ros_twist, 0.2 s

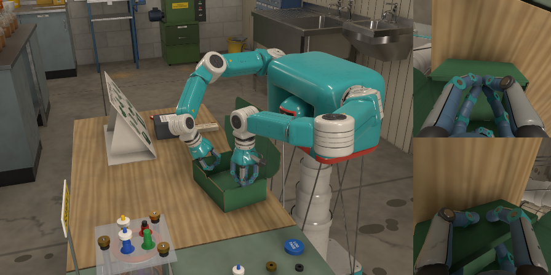R 428 -33 44, -52 -2 -85, -64 67 38, 11, tips 0 -15 117, 17 0 119, 0 10 116, -10 0 116. L 414 193 92, 2 1 -100, 58 81 1, 6, tips 0 9 123, 9 0 123, 0 -10 123, -9 0 124. Base. Camera 911 1197 777, -32 -85 -43, -93 37 -3

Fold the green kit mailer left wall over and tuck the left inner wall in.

right_twist: {linear: {x: 0.000, y: -0.001, z: -0.019}, angular: {x: -0.01, y: -0.03, z: -0.01}}
right_gripper: {position: 0.000}
right_thumb: {thumb_x: 0.000, thumb_y: -0.019, thumb_z: 0.014}
right_index: {index_x: 0.021, index_y: 0.000, index_z: 0.019}
right_middle: {middle_x: 0.000, middle_y: 0.019, middle_z: 0.014}
right_ring: {ring_x: -0.019, ring_y: 0.000, ring_z: 0.014}
left_twist: {linear: {x: 0.000, y: 0.000, z: 0.000}, angular: {x: 0.00, y: 0.00, z: 0.00}}
left_gripper: {position: 0.005}
left_thumb: {thumb_x: 0.000, thumb_y: 0.000, thumb_z: 0.000}
left_index: {index_x: 0.000, index_y: 0.000, index_z: 0.000}
left_middle: {middle_x: 0.000, middle_y: 0.000, middle_z: 0.000}
left_ring: {ring_x: 0.000, ring_y: 0.000, ring_z: 0.000}
cmd_vel: {linear: {x: 0.000, y: 0.000}, angular: {z: 0.00}}
